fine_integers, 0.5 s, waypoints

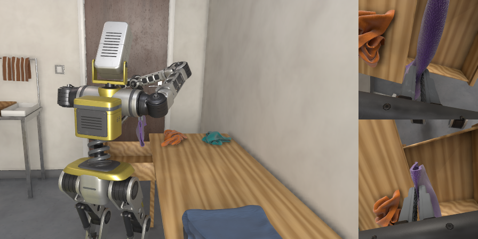R 369 -27 976, 4 -13 -99, -34 93 -13, 6. L 546 38 975, 4 -13 -99, -34 93 -13, 10. Base. Camera -1083 -563 1363, 95 20 -24, 22 -97 5
36912,-2669,97590,-5449,30666,-2062,590,54588,3807,97543,-5481,30658,-2073,986,0,0,0

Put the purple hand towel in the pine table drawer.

37072,-3473,77495,-5851,30663,-1360,727,54558,3440,77571,-5871,30615,-1388,510,5,-2,0
